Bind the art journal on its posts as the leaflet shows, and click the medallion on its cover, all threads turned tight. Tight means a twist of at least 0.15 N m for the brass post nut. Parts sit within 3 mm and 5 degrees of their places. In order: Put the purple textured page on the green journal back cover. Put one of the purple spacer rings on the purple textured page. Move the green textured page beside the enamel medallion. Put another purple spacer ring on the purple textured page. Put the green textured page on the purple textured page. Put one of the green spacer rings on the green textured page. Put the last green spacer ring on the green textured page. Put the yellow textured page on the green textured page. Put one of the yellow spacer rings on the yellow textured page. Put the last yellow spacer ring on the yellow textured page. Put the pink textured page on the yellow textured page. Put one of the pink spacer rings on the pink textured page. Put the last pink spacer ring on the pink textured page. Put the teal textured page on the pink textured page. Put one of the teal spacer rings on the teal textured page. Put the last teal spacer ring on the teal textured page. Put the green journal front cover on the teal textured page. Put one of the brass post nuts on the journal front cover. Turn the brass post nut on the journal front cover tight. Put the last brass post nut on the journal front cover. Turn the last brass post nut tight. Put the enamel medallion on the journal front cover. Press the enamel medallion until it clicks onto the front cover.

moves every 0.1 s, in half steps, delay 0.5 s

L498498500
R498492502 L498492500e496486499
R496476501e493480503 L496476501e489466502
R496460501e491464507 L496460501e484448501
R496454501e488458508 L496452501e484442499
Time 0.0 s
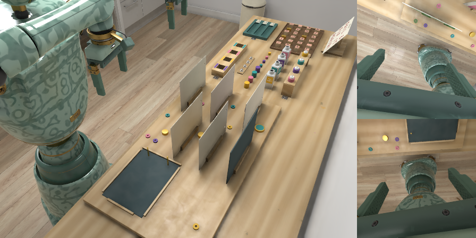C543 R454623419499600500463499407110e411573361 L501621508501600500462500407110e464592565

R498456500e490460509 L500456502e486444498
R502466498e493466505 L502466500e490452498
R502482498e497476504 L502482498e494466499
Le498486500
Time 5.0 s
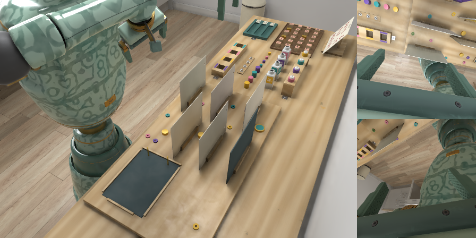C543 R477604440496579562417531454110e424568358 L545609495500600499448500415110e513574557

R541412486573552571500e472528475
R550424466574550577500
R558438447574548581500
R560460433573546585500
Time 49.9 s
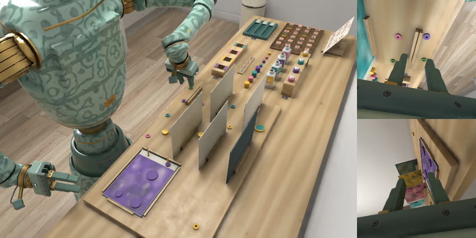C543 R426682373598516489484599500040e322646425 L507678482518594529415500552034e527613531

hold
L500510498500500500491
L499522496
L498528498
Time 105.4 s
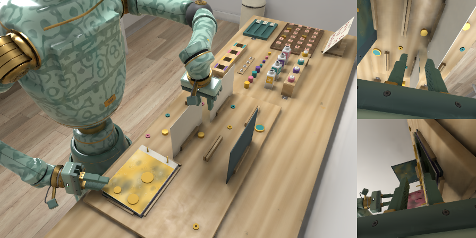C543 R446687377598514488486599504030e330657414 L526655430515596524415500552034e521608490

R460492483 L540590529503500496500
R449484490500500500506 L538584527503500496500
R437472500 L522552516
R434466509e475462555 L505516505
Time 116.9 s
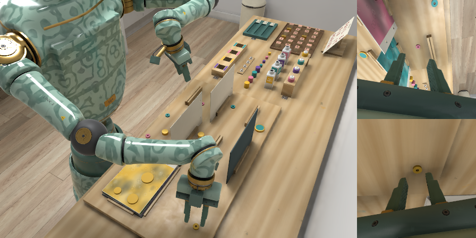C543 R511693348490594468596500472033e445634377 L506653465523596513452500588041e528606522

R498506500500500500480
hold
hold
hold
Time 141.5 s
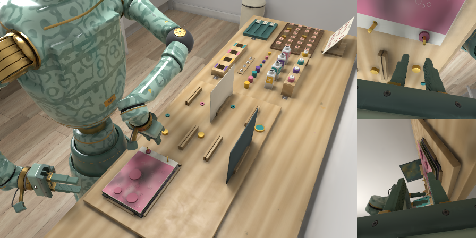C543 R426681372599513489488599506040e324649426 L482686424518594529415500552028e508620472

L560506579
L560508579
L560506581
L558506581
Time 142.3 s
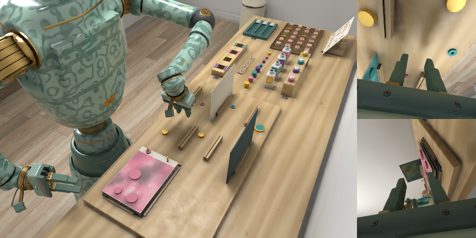C543 R426681372599513489488599506040e324649426 L507688457518594528415500552031e524621507

L510500514
hold
hold
L500526498
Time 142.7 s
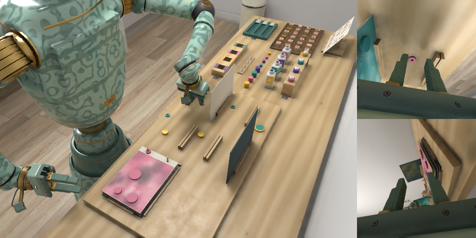C543 R426681372599513489488599506040e324649426 L520690475518594529415500552031e525622528

L501548496
L500538498
L500516500500500500500
hold
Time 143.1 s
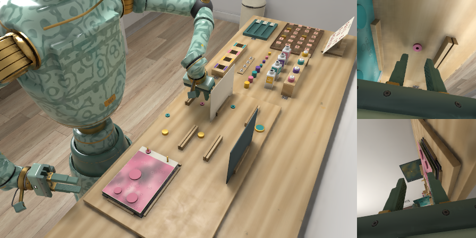C543 R426681372599513489488599506040e324649426 L524690481518594529415500552031e524622535

hold
L500502500500500500482
R500500500
L498502500
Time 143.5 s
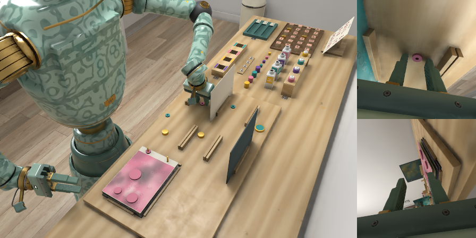C543 R426681372599513489488599506040e324649426 L524697480518594529415500552031e523626534

hold
hold
hold
L498460500
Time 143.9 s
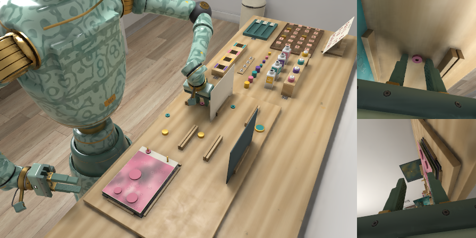C543 R426681372599513489488599506040e324649426 L525698480518594529415500552016e523626533

L498416498
L497400491
L491404482502504500500
L479422458502508500500
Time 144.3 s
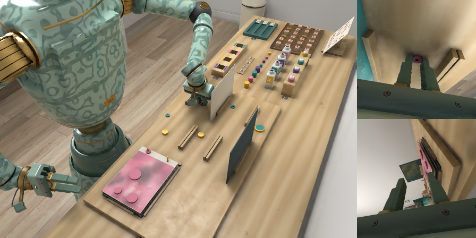C543 R426681372599513489488599506040e324649426 L525698480518594529415500552016e523626533

L468444434500512502500
L463468419500514502500
L458488412500516500500
L456500410500518500500e488506401
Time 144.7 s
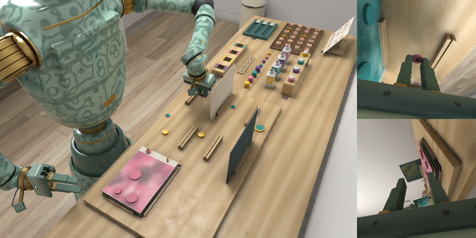C543 R426681372599513489488599506040e324649426 L524683480518594529415501552016e525617534

L458504410500518500500e481514406
L458506410500516500500e477516409
L456512410498516500500
L458518412498518500500
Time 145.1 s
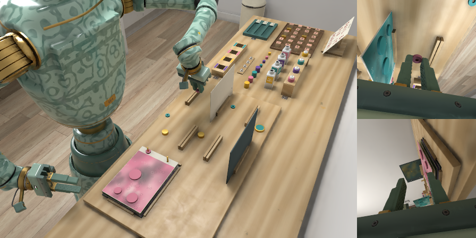C543 R426681372599513489488599506040e324649426 L518671466520594527420500559016e528608520

L458520412498518500500
L458524412498518500500
L458528412498518500500e445540430
L460528414498516502500e438542435
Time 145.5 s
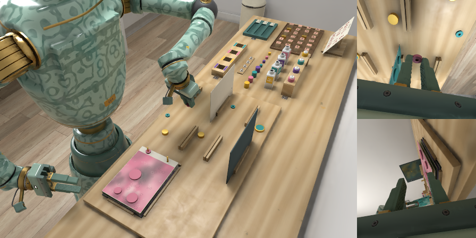C543 R426681372599513489488599506040e324649426 L508672444524594525429499570016e522611493

L460526414498516502500e431538438
L460526414498518500500
L463526419498518500500
L476516449
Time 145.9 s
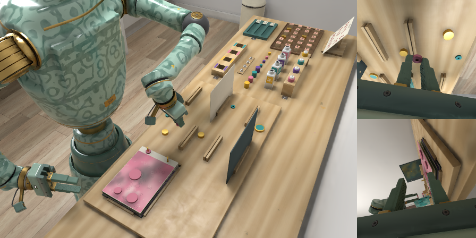C543 R426681372599513489488599506040e324649426 L498677424527594522439499579016e511617475

hold
hold
hold
hold
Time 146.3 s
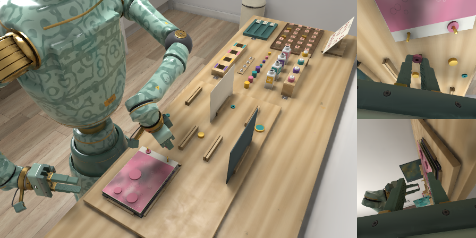C543 R426681372599513489488599506040e324649426 L491682407529594519448499586016e499623464

hold
L515504507
L526506512
L519506509
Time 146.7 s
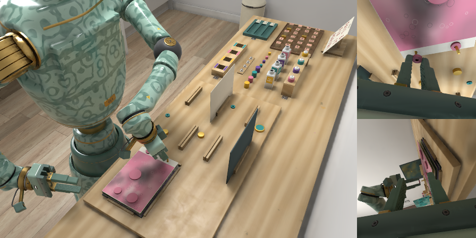C543 R426681372599513489488599506040e324649426 L488684400529594517452499588016e493625460

L506506503
L500508502500500498500
L500510502
L502510500
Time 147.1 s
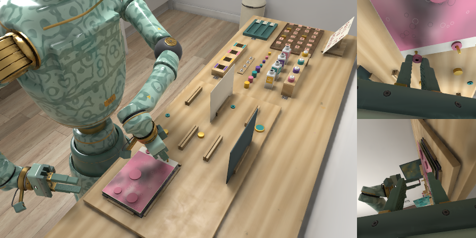C543 R426681372599513489488599506040e324649426 L489684401530594517452499588016e493625461

L502508500
L500504500
hold
hold
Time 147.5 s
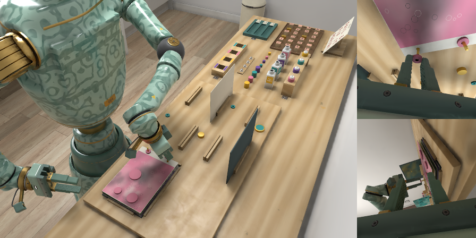C543 R426681372599513489488599506040e324649426 L491686402530594517452500588016e495626462

L500514500
L500526500
L500526500
L500514500
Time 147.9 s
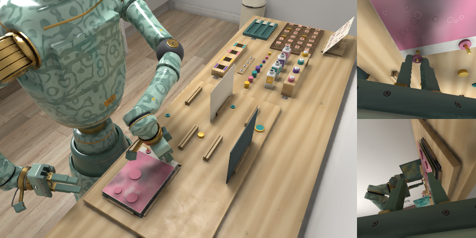C543 R426681372599513489488599506040e324649426 L491688402530594517452500588016e494627462

hold
L500502500498500500512
hold
hold
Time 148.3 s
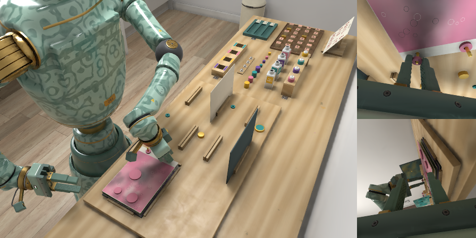C543 R426681372599513489488599506040e324649426 L491690402530594517452500588017e493629462

hold
hold
hold
L513464518497496506500
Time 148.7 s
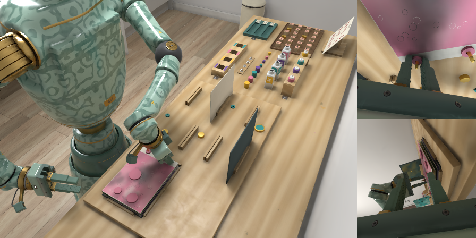C543 R426681372599513489488599506040e324649426 L491692402530594516452500588028e493629462

L528428539492492511504
L541424558489488514500
L547436571489486516500
L550444575489486518500
L552448578489486518505
L554448578489486518500
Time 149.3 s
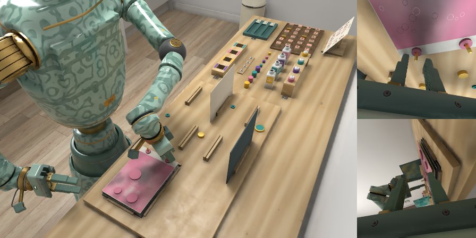C543 R426681372599513489488599506040e324649426 L493686405528595515450501587029e496628464

L554448578491486519500
L554452580489486516500e535488607
L555458582487486516500e524498611
L559468585487486516500e514502614
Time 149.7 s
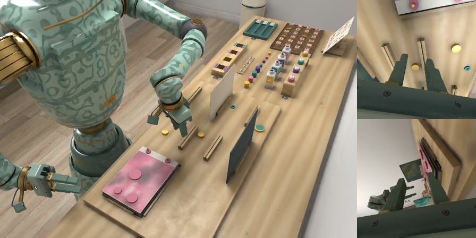C543 R426681372599513489488599506040e324649426 L503673420514599508442502581037e515621482

L561478585487486516503
L559490587485486516500
L559494587486486514500
L561496585486486514500
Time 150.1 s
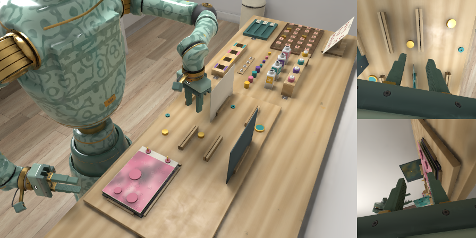C543 R426681372599513489488599506040e324649426 L516661439500600497432502574037e526617512

L561498583486486514500
L561500585486486514500
L561498585484486512500
L561498585484486512500
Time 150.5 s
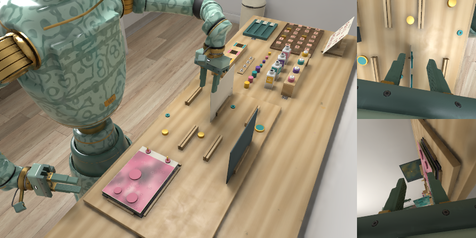C543 R426681372599513489488599506040e324649426 L528658456490599487426502567040e526618531

L556498578486488512500
L535498548493492507500
hold
L500498500500500500500
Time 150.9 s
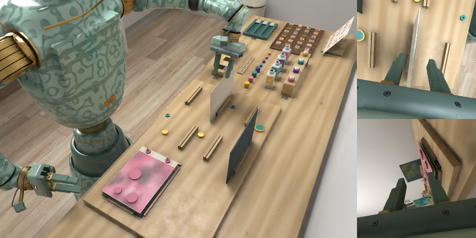C543 R426681372599513489488599506040e324649426 L543658478481594472418501557040e518618556

hold
L500500500
R502494502498498498500 L500506500
R517462507479488490500 L500530500
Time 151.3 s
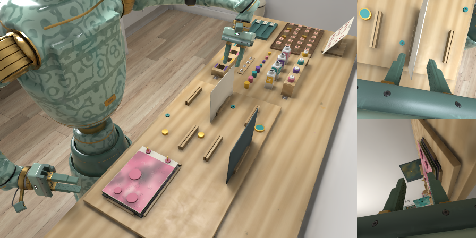C543 R426681372599513489488599506040e324649426 L551658489478591464415500552040e515617562

R533430511458478483500 L500550500
R538416514451476480500 L500540500
R540414515451476480500 L498520500500500500460
R538416516451474480500 L498506500
